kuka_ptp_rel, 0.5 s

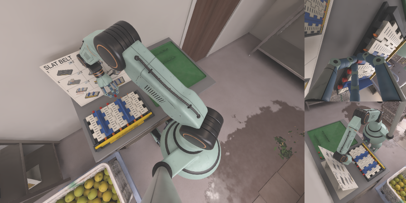R joints -22 50 73 6 78 -158, 425 221 856, -50 -4 -87, -87 4 50, 5, tips 0 -3 144, 13 6 146, -13 6 145. Torso joints 258. Base. Head -34 68. Camera 21 178 1481, 32 -21 -92, -55 -83 0

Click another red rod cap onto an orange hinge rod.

PTP_REL {A1 -0.83, A2 3.36, A3 -3.10, A4 1.92, A5 0.50, A6 -1.75}
GRIP(0.3)
SET_thumb({thumb_x 0.0, thumb_y -0.2, thumb_z 0.9})
